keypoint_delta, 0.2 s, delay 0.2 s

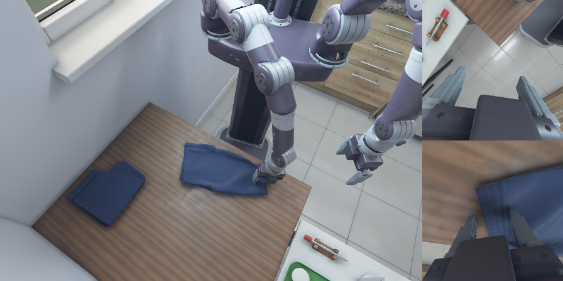R 240 942 366, -9 100 0, -99 -9 4, 62. L 448 695 319, 0 100 0, -3 0 100, 94. Base. Camera 957, 2 86 51, 100 -3 0

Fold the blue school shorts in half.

R496503501486499499512500499 L501500500 B500500500
